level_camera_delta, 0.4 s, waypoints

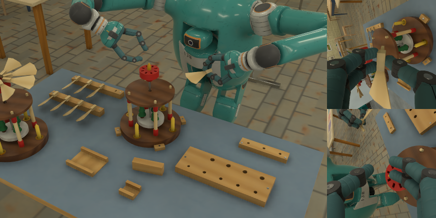R -77 596 1140, 82 57 -6, -53 71 -46, 22, tips 0 -20 145, 12 19 147, -12 19 147. L 157 644 1097, -63 54 55, 31 83 -46, 6, tips 0 11 144, 12 -12 145, -12 -12 146. Base. Camera 1709, 0 59 81, 100 0 0

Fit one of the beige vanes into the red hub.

R446554568470445516500t500501500i500500500m500500500 L419456511454555487494t500479489i500516493m500518492 B500500500
